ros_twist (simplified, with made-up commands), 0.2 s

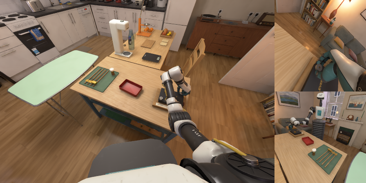R 489 -429 838, 0 0 -100, -43 -90 0, 20, tips 16 30 124, 24 64 125, 6 65 125, -10 40 65, -22 39 58. Base. Head -8 49. Camera 92 -15 1425, 61 -9 -79, -13 -99 0

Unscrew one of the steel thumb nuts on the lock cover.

twist: {linear: {x: 0.001, y: -0.001, z: -0.001}, angular: {x: 0.02, y: 0.00, z: 2.01}}
gripper: {position: 0.004}
thumb: {thumb_x: 0.003, thumb_y: 0.010, thumb_z: -0.001}
index: {index_x: -0.001, index_y: -0.009, index_z: -0.001}
middle: {middle_x: 0.000, middle_y: -0.005, middle_z: -0.002}
ring: {ring_x: 0.000, ring_y: -0.001, ring_z: -0.008}
little: {little_x: 0.003, little_y: 0.003, little_z: -0.007}
cmd_vel: {linear: {x: 0.000, y: 0.000}, angular: {z: 0.00}}
head: {pan: 0.00, tilt: 0.00}
